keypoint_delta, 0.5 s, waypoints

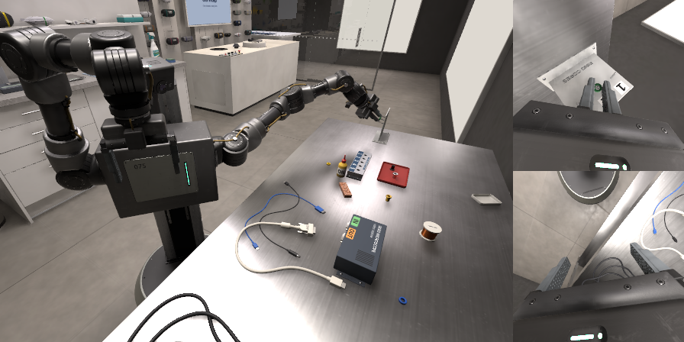R -236 301 460, 0 100 0, 96 0 30, 110. L 598 445 1175, 76 63 17, 51 -74 45, 15. Base. Camera 544, 0 54 84, 100 0 0

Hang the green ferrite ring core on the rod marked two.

R500501499 L512506494493511494507489506 B500500500
